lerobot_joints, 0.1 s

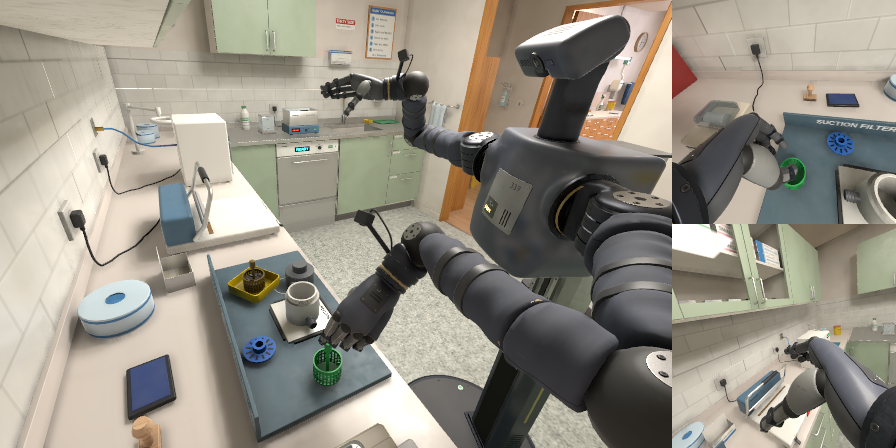R joints 72 76 -27 138 -134 89 -73, 480 -320 464, 81 28 -51, 52 -74 42, 96, tips 15 -12 123, 21 106 124, 4 106 125, -13 107 122, -28 104 102. L joints 86 54 -96 132 38 -94 143, 509 210 133, 39 -27 -88, -57 -82 0, 15, tips 15 -25 124, 15 -68 126, 7 -44 74, -10 -40 66, -21 -39 60. Torso joints 744. Camera 541 604 550, -7 -89 -46, -100 6 4
{"right_j1.pos": 72.3, "right_j2.pos": 76.0, "right_j3.pos": -27.2, "right_j4.pos": 138.4, "right_j5.pos": -134.2, "right_j6.pos": 88.7, "right_j7.pos": -73.3, "right_grip.pos": 100, "right_thumb_x.pos": 14.9, "right_thumb_y.pos": -12.0, "right_thumb_z.pos": 123.1, "right_index_x.pos": 21.1, "right_index_y.pos": 105.6, "right_index_z.pos": 124.2, "right_middle_x.pos": 3.9, "right_middle_y.pos": 106.3, "right_middle_z.pos": 125.3, "right_ring_x.pos": -12.5, "right_ring_y.pos": 106.7, "right_ring_z.pos": 121.6, "right_little_x.pos": -28.2, "right_little_y.pos": 104.4, "right_little_z.pos": 102.2, "left_j1.pos": 85.9, "left_j2.pos": 54.4, "left_j3.pos": -95.6, "left_j4.pos": 131.9, "left_j5.pos": 37.6, "left_j6.pos": -94.3, "left_j7.pos": 143.4, "left_grip.pos": 16, "left_thumb_x.pos": 15.1, "left_thumb_y.pos": -25.4, "left_thumb_z.pos": 124.5, "left_index_x.pos": 14.9, "left_index_y.pos": -68.0, "left_index_z.pos": 125.9, "left_middle_x.pos": 6.7, "left_middle_y.pos": -43.7, "left_middle_z.pos": 73.7, "left_ring_x.pos": -9.8, "left_ring_y.pos": -40.4, "left_ring_z.pos": 65.6, "left_little_x.pos": -21.3, "left_little_y.pos": -39.3, "left_little_z.pos": 59.5, "t1.pos": 743.5}

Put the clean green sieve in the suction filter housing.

{"right_j1.pos": 72.4, "right_j2.pos": 76.0, "right_j3.pos": -27.2, "right_j4.pos": 138.3, "right_j5.pos": -134.2, "right_j6.pos": 88.6, "right_j7.pos": -73.4, "right_grip.pos": 100, "right_thumb_x.pos": 14.9, "right_thumb_y.pos": -12.0, "right_thumb_z.pos": 123.1, "right_index_x.pos": 21.1, "right_index_y.pos": 105.6, "right_index_z.pos": 124.3, "right_middle_x.pos": 3.9, "right_middle_y.pos": 106.3, "right_middle_z.pos": 125.3, "right_ring_x.pos": -12.6, "right_ring_y.pos": 106.7, "right_ring_z.pos": 121.6, "right_little_x.pos": -28.2, "right_little_y.pos": 104.3, "right_little_z.pos": 102.2, "left_j1.pos": 86.2, "left_j2.pos": 54.1, "left_j3.pos": -97.5, "left_j4.pos": 131.4, "left_j5.pos": 36.7, "left_j6.pos": -93.4, "left_j7.pos": 144.4, "left_grip.pos": 16, "left_thumb_x.pos": 15.2, "left_thumb_y.pos": -25.6, "left_thumb_z.pos": 124.5, "left_index_x.pos": 14.7, "left_index_y.pos": -67.7, "left_index_z.pos": 125.9, "left_middle_x.pos": 6.6, "left_middle_y.pos": -43.7, "left_middle_z.pos": 73.6, "left_ring_x.pos": -9.8, "left_ring_y.pos": -40.5, "left_ring_z.pos": 65.2, "left_little_x.pos": -21.1, "left_little_y.pos": -39.4, "left_little_z.pos": 59.6, "t1.pos": 743.1}
